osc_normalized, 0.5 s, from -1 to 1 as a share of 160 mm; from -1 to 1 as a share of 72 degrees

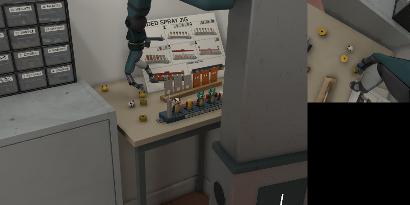R 515 162 67, -3 -58 -81, 13 81 -58, 34, tips 15 22 124, 24 71 126, 6 71 125. Base. Camera -693 450 551, 88 -23 -42, -26 -96 -2

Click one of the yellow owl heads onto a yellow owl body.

[0.030, -0.001, -0.023, -0.012, 0.030, 0.044, 0.30, 0.000, 0.000, 0.000, 0.000, 0.000, 0.000, 0.000, 0.000, 0.000, 0.000, 0.000, 0.000]
